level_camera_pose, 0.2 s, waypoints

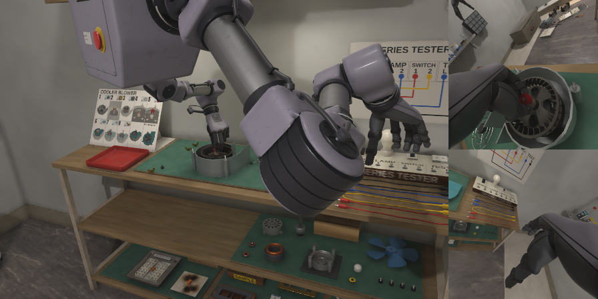R 323 332 722, 0 100 0, 82 0 57, 96, tips 15 -12 123, 26 105 124, 5 106 125, -16 106 122, -40 102 103. L -77 567 1397, 1 100 0, -38 0 93, 21, tips 15 -29 124, 22 -65 125, 5 -64 125, -11 -40 63, -27 -37 57. Base. Camera 667, -3 38 92, 100 8 0
R581583431500600500582500557096t500500500i500500500m500500500r500500500l500500500 L481642599501600500462500593021t500500500i500500500m500500500r500500500l500500500 B500500500

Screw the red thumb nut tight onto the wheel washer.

R581583430500600500582500557096 L481641599499600500475500597006t501485496i499511497m500508497r500500498l500500498
